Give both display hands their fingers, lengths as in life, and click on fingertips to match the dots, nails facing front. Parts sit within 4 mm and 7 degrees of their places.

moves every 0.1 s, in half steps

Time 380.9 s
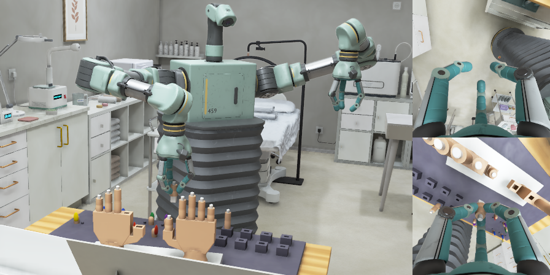C513 R481616594500600500402500518013t500485646i511507646m486508646e423545632 L618570686500600500411500454039t500527647i524486647m476486647e646532747

R382504432499494502500
R393512437e473508514
R418522454
R444532469
R470534484
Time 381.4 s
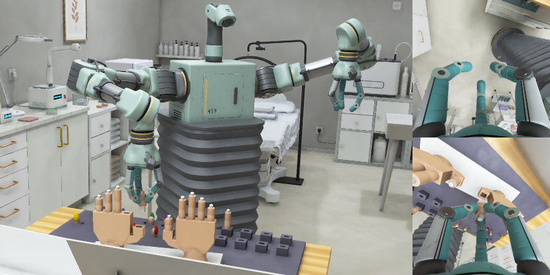C513 R463620583500600500401500516013t500485646i511507646m486508646e417547636 L617570686500600500411500454039t500527647i524486647m476486647e646532747

R485532494
R497520501
hold
hold
hold
hold
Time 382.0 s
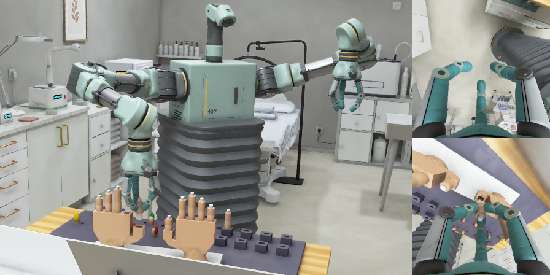C513 R462624583500600500401500516013t500485646i511507646m486508646e416550635 L618570686500600500411500454039t500527647i524486647m476486647e645532747

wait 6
R502496504
hold
hold
hold
R500496504
Rt500521487i475485482
hold
R499502502500498500500
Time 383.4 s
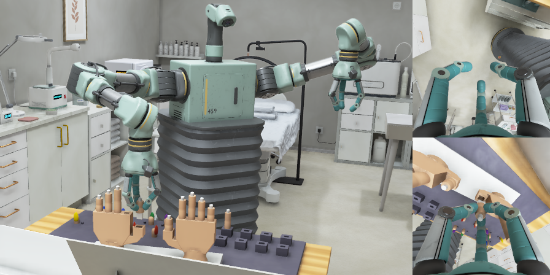C513 R462624583500600500401500516013t500485645i511507646m486508646e416550635 L618570686500600500411500454039t500527647i524486647m476486647e646532747

R497514501501498498500
R497524501
R497526501501498498500t500516492i481489488m520487487
R499522502t499515492i483489489m519488488
R501518503
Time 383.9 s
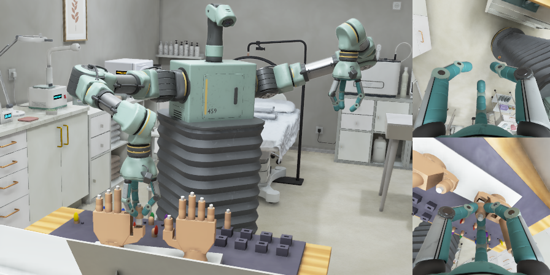C513 R462628583501600501401501515013t500485646i511507646m486508646e417552635 L618570686500600500411500454039t500527647i524486647m476486647e646532747

R501516503
R501514503
R499510502
Rt499516491i481489488m520487487
Rt499518489i478487485m523485484
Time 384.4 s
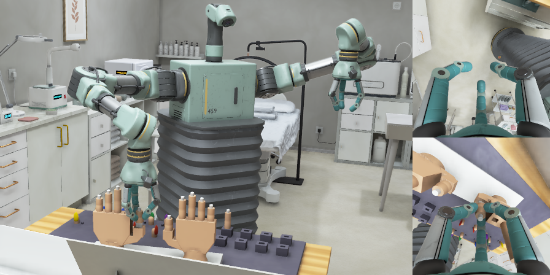C513 R462631583501600501401501515013t500485645i511507646m486508646e417553634 L618570686500600500411500454039t500527647i524486647m476486647e645532747

Rt499520488i476486483m525484482
Rt499521487i475485481m526483480
hold
R499504502
R499512502
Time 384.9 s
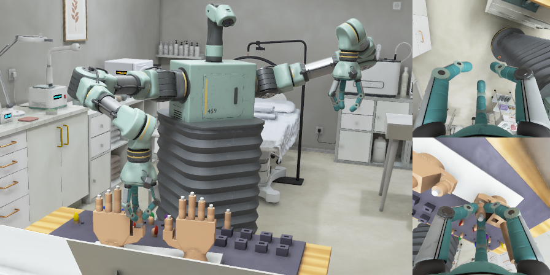C513 R462631583501600501401501515013t500485645i511507646m486508646e417553634 L618570686500600500411500454039t500527647i524486647m476486647e645532747

R497522501
R497532501
R496536500
R496530500
hold
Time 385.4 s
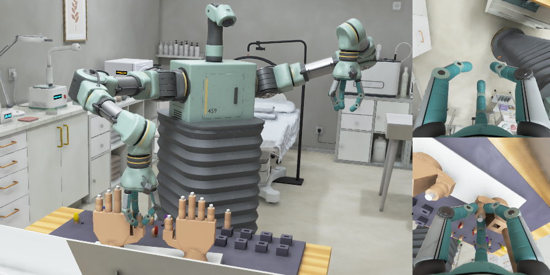C513 R462634583501600501401501515013t500485645i511507645m486508645e418555634 L618570686500600500411500454039t500527647i524486647m476486647e645532747

Rt500520489i474485480m527485481
hold
hold
R497508501t500510495i486492492m515491492
R499502502t500499500i500500501m500499500
R501498503t500498500i501500500m499500500
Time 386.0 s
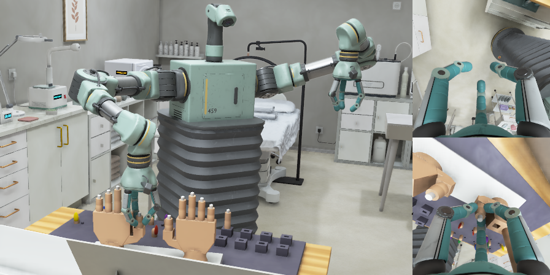C513 R462634583501600501401501515016t500483645i511507646m485509646e418555634 L618570686500600500411500454039t500527647i524486647m476486647e645532747

R501490503t500498500i502501500m498501500
R500468504t500497500i503501500m498501500
R505440508t500492500i510506500m494504500
R522410522500502500500t500492501i511506500m493504500
R544398540500504500500
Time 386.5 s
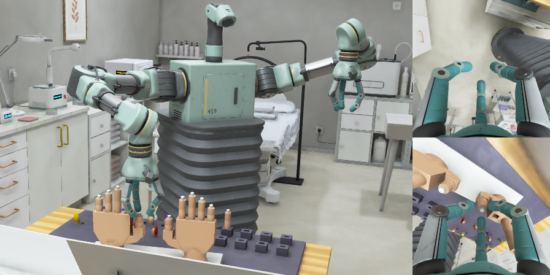C513 R464626584501600501401501515033t500475646i521513646m478513646e417552635 L617570686500600500411500454039t500527647i524486647m476486647e645532747

R570410563499506502500t500497501i504502501m497502501
R589436577499506502500
R604466587499506502500i501500501e534472485
R609490591499506502500
R610508593500506500500
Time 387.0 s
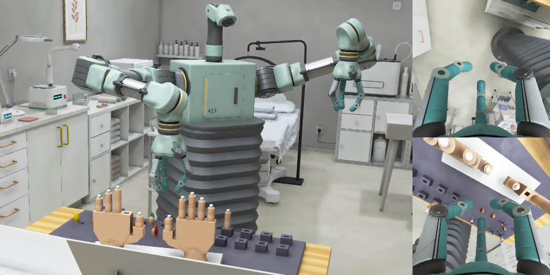C513 R482616599500600500402500519038t500473646i524514647m476514647e420545634 L618570686500600500411500454039t500527647i524486647m476486647e646532747

R610520593500508500500
R607530594501508498500
R606534591501508498500
R605542590501508498500
R603546589500508500500
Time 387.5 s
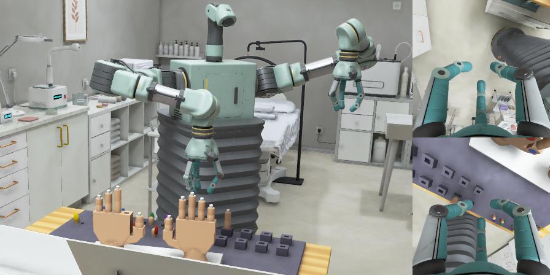C513 R504623617500600500403500524038t500473646i524514647m476514647e434546627 L618570686500600500411500454039t500527647i524486647m476486647e646532747

R599554587500508500500
R595558582
R581560571501504498500
R566558558
R540550538501502498500
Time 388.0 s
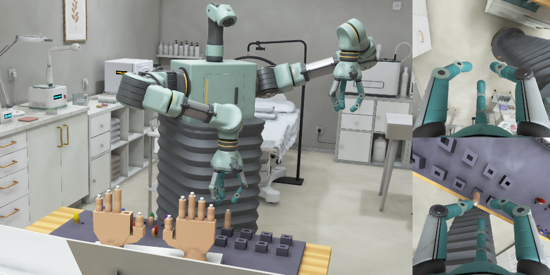C513 R522635631500600500404500527038t500473646i524514647m476514647e454554622 L618570686500600500411500454039t500527647i524486647m476486647e646532747

R518538520
R505522508
hold
hold
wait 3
R497498501
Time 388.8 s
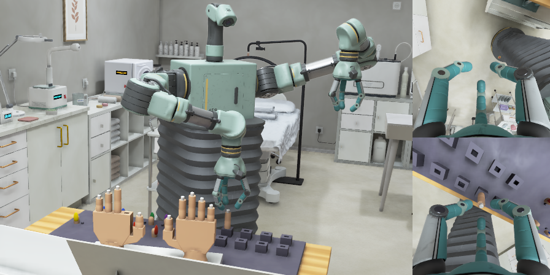C513 R523639633500600500404500528038t500473646i524514647m476514647e457558621 L618570686500600500411500454039t500527647i524486647m476486647e646532747

hold
hold
hold
hold
R496498500
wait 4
R499518502t500504501i495497500m505497500
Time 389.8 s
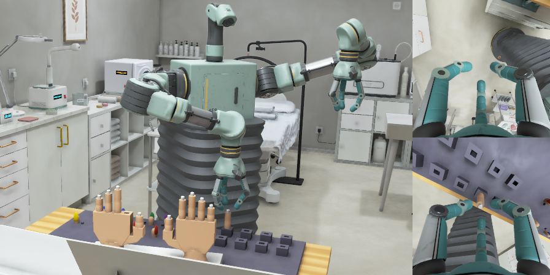C513 R523639632500600500404500528038t500473646i524514647m476514647e457558621 L618570686500600500411500454039t500527647i524486647m476486647e646532747

R499536502
R498554503t500505500i495497500m505497500e513530498
R498558503t500506500i495497500m505497500
R499548502t500506500i495497500m505497500
R497534501t500505500i495497500m505497500
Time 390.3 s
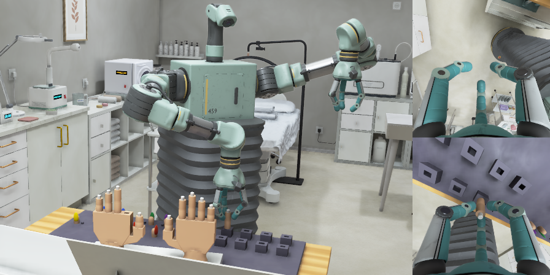C513 R523648633500600500404500528022t500481647i517510647m483510647e458563621 L618570686500600500411500454039t500527647i524486647m476486647e646532747

R497516501t500506500i495497500m505497500
Rt500506500i495497500m505497500
Rt500500499i495497500m500500499
Rt500505498i494497497m506496497
Rt500514492i483490489m517489489
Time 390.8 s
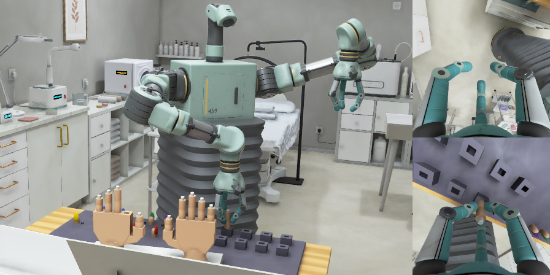C513 R523650632500600500404500528015t500484647i512507648m486508647e459565621 L618570686500600500411500454039t500527647i524486647m476486647e645532747

R497500501t500523488i475486481m527484482
R497486501t500525486i472484478m530483478
R497466501t500524486
R494434499t500521488i476486481m526484481
R489408496t500516491i480488486m521486486
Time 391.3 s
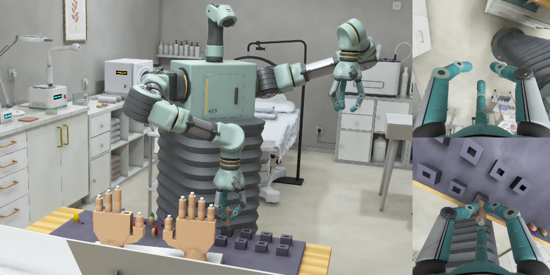C513 R523647632500600500404500528011t500486646i511507646m487508646e458562621 L618570686500600500411500454039t500527647i524486647m476486647e645532747

R471390483500498500500
R452384471500496500500
R431390456
R416400445500494500500
R404414438500494500500
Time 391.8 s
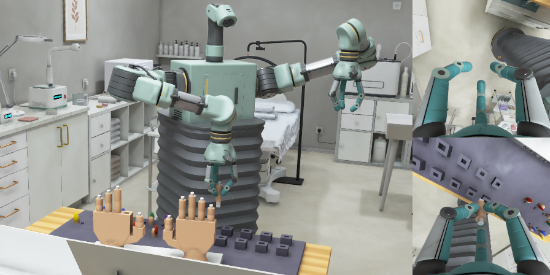C513 R514625626500600500403500526012t500486646i511506646m487508646e445548624 L618570686500600500411500454039t500527647i524486647m476486647e646532747

R397424431500494500500
R392436427500494500500
R389444425500494500500
R386452425499494502500
R386458425499494502500
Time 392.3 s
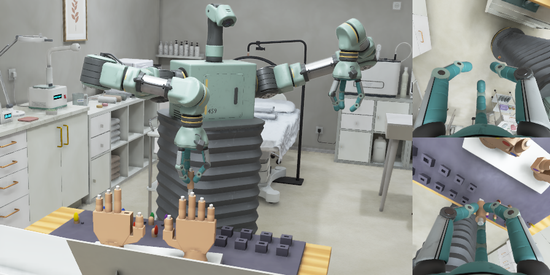C513 R492612611501600500402501522012t500486646i511506646m487508646e425543632 L618570686500600500411500454039t500527647i524486647m476486647e646532747

R384466424499494502500
R384470422500492500500i480489486e449494530
R384476422
R384482422500494500500
R390490427499494502500
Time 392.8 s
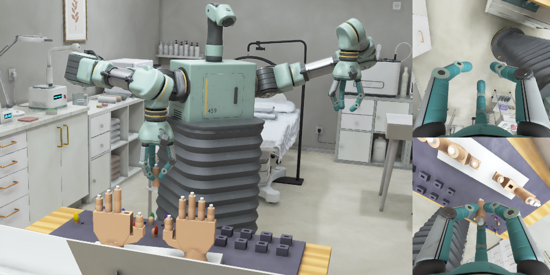C513 R469607595501600500402501518012t500486646i511506646m487508646e413542639 L618570686500600500411500454039t500527647i524486647m476486647e646532747

R400500433
R423512449
R446524466
R471532483
R487530495
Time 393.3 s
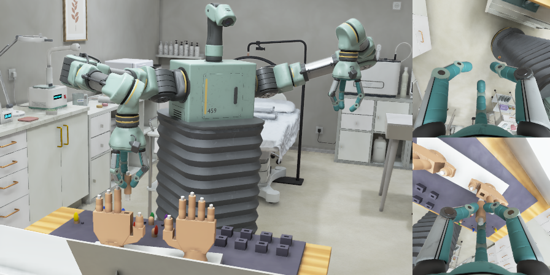C513 R454610584500600500401500516012t500486646i511506646m487508646e410545640 L617570686500600500411500454039t500527647i524486647m476486647e646532747

R497520501
hold
hold
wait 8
R502496504
hold
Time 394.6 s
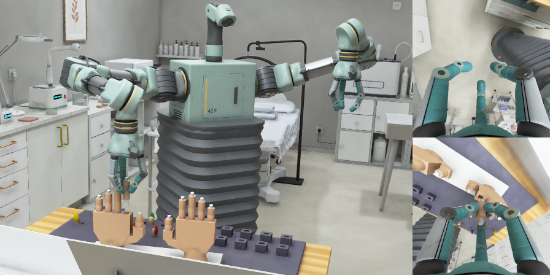C513 R453613584500600500401500516012t500486646i511506646m487508646e410546640 L617570686500600500411500454039t500527647i524486647m476486647e646532747

R504496505
R502496504
hold
Rt499517491m521485486
hold
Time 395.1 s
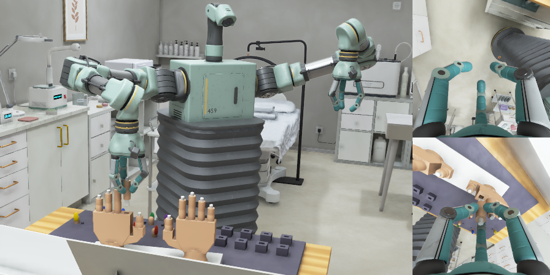C513 R454613584500600500401500516012t500486646i511506646m487508646e410546640 L617570686500600500411500454039t500527647i524486647m476486647e646532747

R501502503
R499512502503502499500
R499522502503504499500
R498524503
R500522504
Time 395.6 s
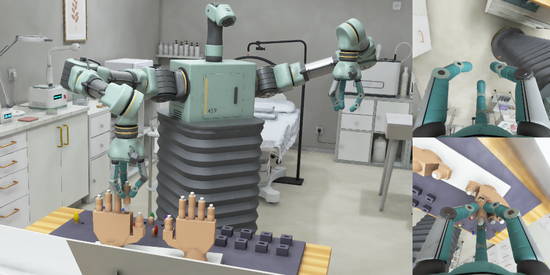C513 R454616584500600501402500517012t500486646i511506646m487508646e411547640 L618570686500600500411500454039t500527647i524486647m476486647e646532747

R500518504
R501516503
R499514502
R499510502
Rt499518491i479489486m522485485
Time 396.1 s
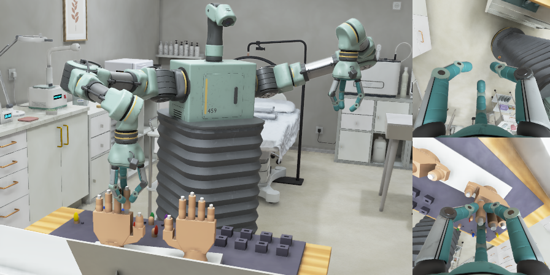C513 R454619584500600501402500517012t500486646i511506646m487507646e411549639 L618570686500600500411500454039t500527647i524486647m476486647e646532747

Rt499520489i476487483m525483482
Rt499522487i474486480m527482479
Rt499523486i473485479m528482478
Rt499523486
R498504503t499523487m528482479
R497512501
R497522501
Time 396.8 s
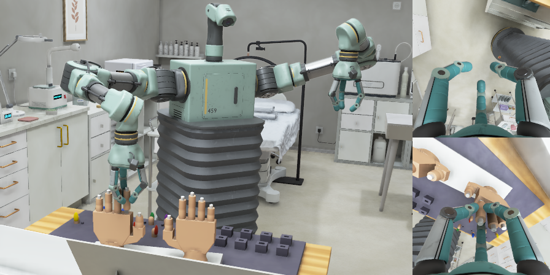C513 R454620584501600501401500517011t500486646i511507646m487507646e411549639 L618570686500600500411500454039t500527647i524486647m476486647e646532747

R496530500
R496532500t499523487
R496526500t499523487
Rt499523487i474485480
Rt499523487
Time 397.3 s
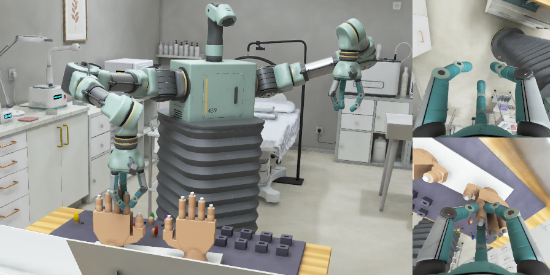C513 R454623584501600501402501517011t500487646i510507646m487507646e411550639 L618570687500600500411500454039t500527647i524486647m476486647e646532747

Rt499523487
Ri473484479m529483479
hold
R495512501t500512494i486491491m516491491
R498504503t500499500i499500500m500499500
R498500503t500498500i501501500m499500500
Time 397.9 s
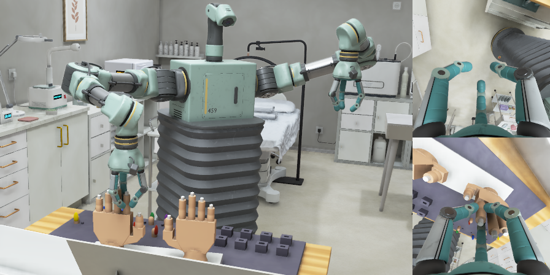C513 R454623584501600501402500517014t500485646i511508646m485508647e411550639 L618570686500600500411500454039t500527647i524486647m476486647e646532747

R498496503t500497500i502501500m498501500
R500478504t500497500i503501500m498501500
R500450504t500492500i508504500m494503500
R506414510t500490500i511506500m490506500
R511382516m493504500e504446509
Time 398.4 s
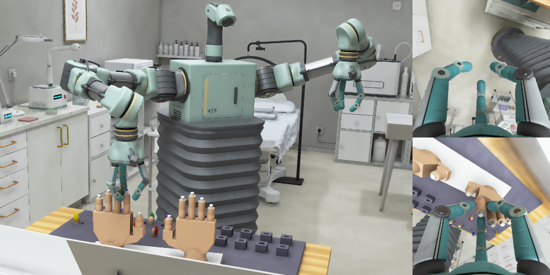C513 R454615584501600501402500517033t500476646i520512646m478513647e411548639 L617570686500600500411500454039t500527647i524486647m476486647e646532747

R525368529497500501500t500495500
R541366541
R559380558
R577398574
R589422588
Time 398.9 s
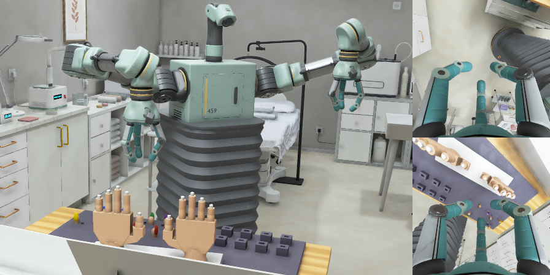C513 R464591594500600500402500517039t500472646i524514646m476514647e411537642 L617570686500600500411500454039t500527647i524486647m476486647e646532747

R600448597
R604472604
R605490605
R599506599
R588516587
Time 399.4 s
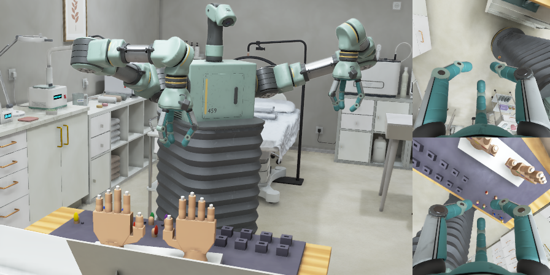C513 R485587613500600500402500517039t500472646i524514646m476514647e418532639 L618570686500600500411500454039t500527647i524486647m476486647e646532747

R570520570
R548518549e536496482
R528512531
hold
R502502508
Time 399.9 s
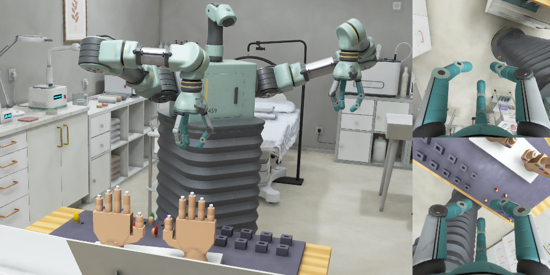C513 R493591621500600500402500517039t500472646i524514646m476514647e424531636 L618570686500600500411500454039t500527647i524486647m476486647e646532747

hold
hold
R499498502
hold
hold
R499498502
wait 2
B500500498
B500500493
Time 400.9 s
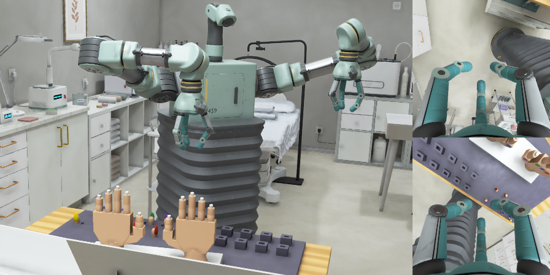C513 R493591621500600500402500517039t500472646i524514646m476514647e424531636 L618570686500600500411500454039t500527647i524486647m476486647e646532747

B500500486
R497498501 B500500477
B500500469
B500500461
B500500454
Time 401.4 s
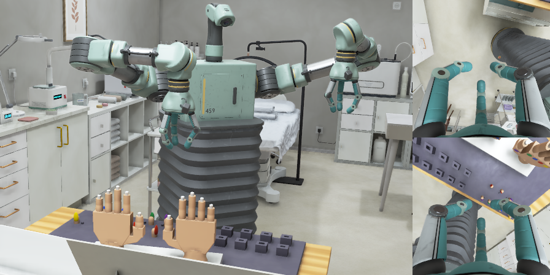C513 R483591623500600500403500526039t500472646i524514646m476514647e415531644 L612570677500600500408500462039t500527647i524486647m476486647e645532736

B500500446
B500500440
B500500434
B500500429
B500500423
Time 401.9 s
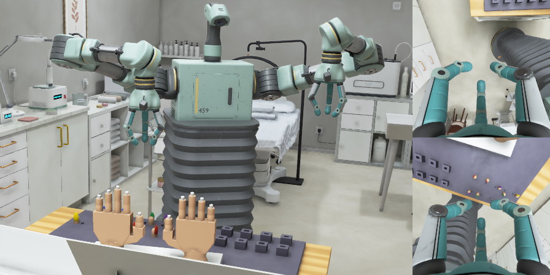C513 R457591631500600500411500546039t500472646i524514646m476514647e395531666 L595570656500600500402500482039t500527647i524486647m476486647e640532707

B500500419
B500500416
B500500413
B500500411
B500500409
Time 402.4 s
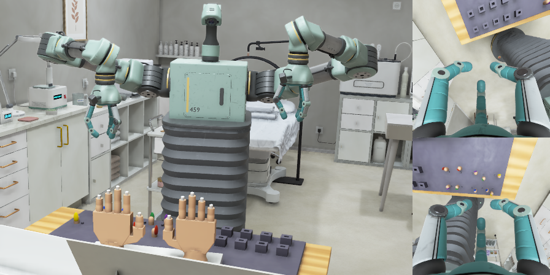C513 R425591651500600500428500569039t500472646i524514646m476514647e376531702 L565570635500600500401500511039t500527647i524486647m476486647e622532670

B500500409
B500500409
B500500410
B500500412
B500500414
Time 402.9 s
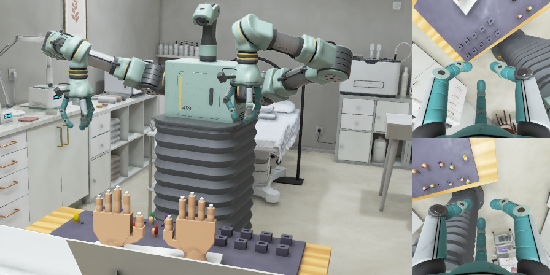C513 R400591681500600500453500588039t500472646i524514646m476514647e369531745 L527570622500600500409500542039t500527647i524486647m476486647e593532638

B500500417
B500500421
B500500426
B500500431
B500500436
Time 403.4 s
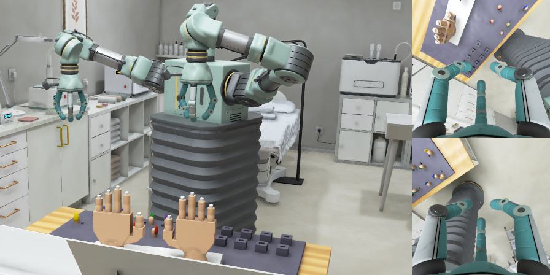C513 R386591712500600500478500598039t500472646i524514646m476514647e373531782 L494570622500600500424500564039t500527647i524486647m476486647e561532619

B500500442
B500500449
B500500457
B500500464
B500500472
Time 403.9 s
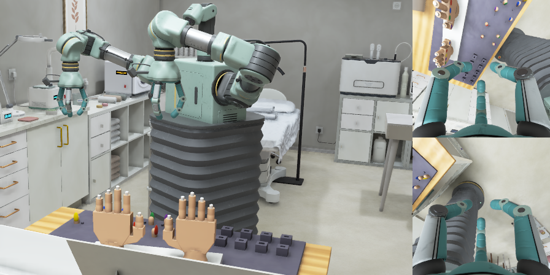C513 R382591733500600500495500600039t500472646i524514646m476514647e381531804 L472570626500600500436500577039t500527647i524486647m476486647e538532612

B500500480
B500500488
hold
hold
hold
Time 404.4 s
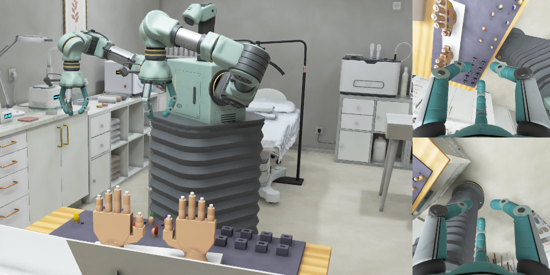C513 R382591738500600500500500600039t500472646i524514646m476514647e384531809 L468570627500600500439500579039t500527647i524486647m476486647e533532611

L498510508
L491528515500502500500
L480556530500508500500
L469582540500516500500
L461602549500524500500
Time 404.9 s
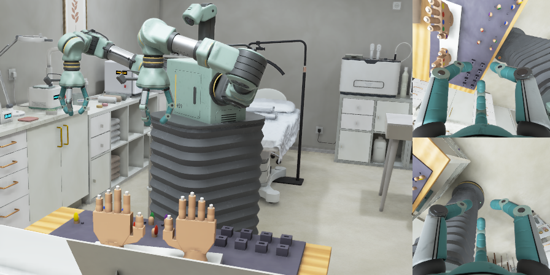C513 R382591738500600500499500600039t500472646i524514646m476514647e384531809 L465577631500600500441500581039t500527647i524486647m476486647e530536610

L457612556499530502500
L456616558499534502500
L456618558499536502500
L457618556502536501500
L457620556502536501500
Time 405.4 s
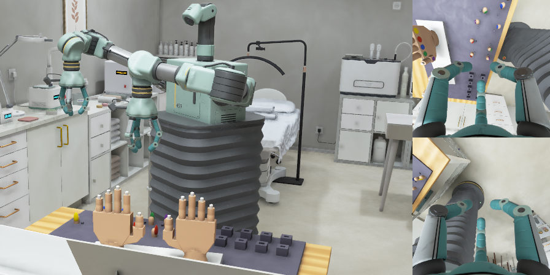C513 R382591738500600500499500600039t500472646i524514646m476514647e384531809 L456601641500600499461501592039t500527647i524486647m476486647e517548608

L458620554502536501500
L458620554499536502500
L459620553499534502500
L459618553499534502500
L462618552502534501500
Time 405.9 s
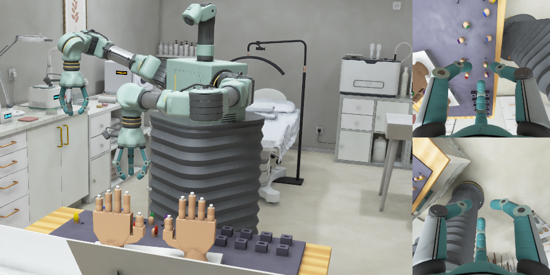C513 R381591738500600500499500600039t500472646i524514646m476514647e384531809 L447626652500600500485500599039t500527647i524486647m476486647e503562611

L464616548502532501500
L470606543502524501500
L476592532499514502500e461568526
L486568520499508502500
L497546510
